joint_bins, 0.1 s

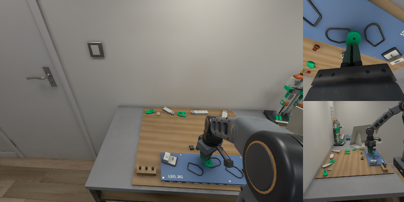R joints 7 7 123 0 50 -41, 413 -46 69, 0 -1 -100, -56 83 -1, 4. Torso joints 356. Base. Camera 28 173 622, 82 6 -57, 7 -100 0

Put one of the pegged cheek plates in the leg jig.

122 124 133 128 128 107 0 128 128 128 128
